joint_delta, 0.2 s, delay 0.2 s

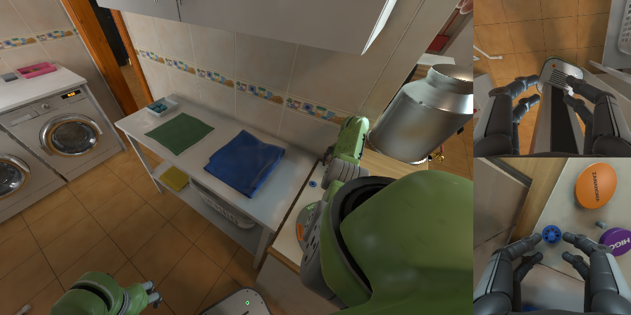R joints 58 39 34 20 143 114 -63, 394 -693 34, 0 0 -100, -84 54 0, 32, tips 18 -23 147, 18 24 147, -18 24 147, -18 -24 146. L joints -3 -68 63 118 119 150 -127, 243 187 55, 0 0 -100, 36 -93 0, 40, tips 18 28 147, 18 -28 146, -18 -28 146, -18 28 147. Torso joints 735. Base. Camera 103 -38 711, 61 -30 -74, -45 -89 0

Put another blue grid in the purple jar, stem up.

R499503495500501496502484t500509500i500491500m500493500r500507500 L500500500500500500500499i500500500m500500500r500500500 B500500500
